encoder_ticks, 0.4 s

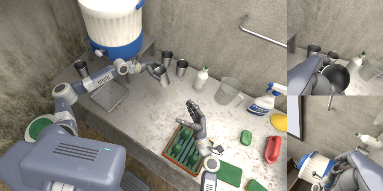R joints 72 41 -83 107 126 -28 24, 489 -80 279, 0 97 26, 100 0 0, 96, tips 15 -9 124, 21 102 125, 4 102 125, -12 103 121, -28 100 104. L joints 48 73 -78 75 91 -35 50, 673 142 189, 17 -85 -50, -97 -23 5, 63, tips 15 -9 124, 21 -87 125, 4 -88 125, -13 -84 122, -27 -84 110. Torso joints 564. Base. Camera 81 -129 1009, 44 28 -85, 56 -83 1
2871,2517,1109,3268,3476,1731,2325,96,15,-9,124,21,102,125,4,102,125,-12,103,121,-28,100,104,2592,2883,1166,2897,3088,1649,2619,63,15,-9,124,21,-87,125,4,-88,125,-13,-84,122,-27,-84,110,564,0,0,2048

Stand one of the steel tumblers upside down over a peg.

2871,2516,1109,3266,3477,1730,2324,96,15,-9,124,21,102,125,4,103,125,-12,103,121,-28,102,104,2695,2706,1203,3123,3166,1722,2618,48,17,-42,118,21,-68,124,4,-79,124,-13,-79,122,-28,-83,110,565,0,0,2048
